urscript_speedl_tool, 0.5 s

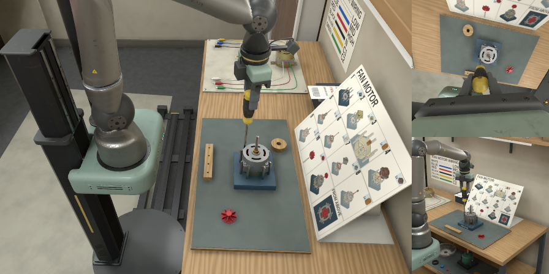R 106 540 694, 0 100 0, 23 0 -97, 31. Base. Camera 802, -1 69 72, 100 2 0

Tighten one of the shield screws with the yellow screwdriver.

speedl(in_tool([0.000, 0.004, 0.007, 0.00, 0.00, 1.11]), a=5)
rq_move(205)
set_base([0.000, 0.000, 0.000])
